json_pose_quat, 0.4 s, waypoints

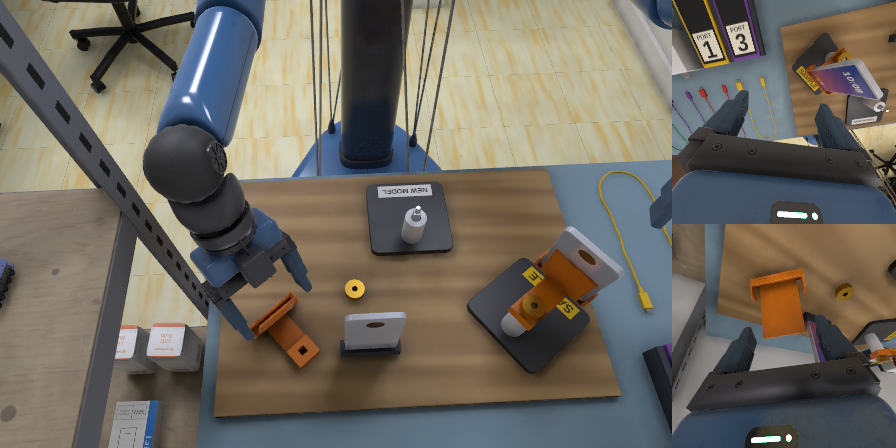R 633 -206 945, 33 27 -91, -64 77 0, 84. L 622 269 1086, 10 -2 -99, -35 -93 -2, 94. Base. Camera 838 -128 1509, -49 1 -87, 5 100 -1
{"right": {"position": [0.633, -0.206, 0.945], "rotation": [0.203, -0.329, 0.919, 0.073], "gripper": 0.084}, "left": {"position": [0.622, 0.269, 1.086], "rotation": [0.001, 0.982, -0.180, 0.053], "gripper": 0.094}, "base": [0.000, 0.000, 0.000]}

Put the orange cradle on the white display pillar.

{"right": {"position": [0.639, -0.202, 0.926], "rotation": [0.204, -0.329, 0.919, 0.072], "gripper": 0.051}}
